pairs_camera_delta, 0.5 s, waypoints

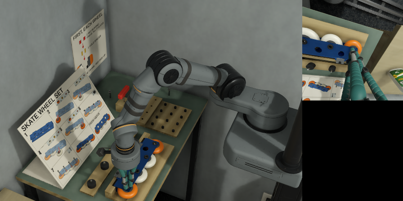R -88 309 1531, 0 75 66, 54 56 -63, 8. Base. Camera 1304, 1 -75 -66

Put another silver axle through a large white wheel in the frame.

position x=+0 y=-1 z=-2 grip=+13
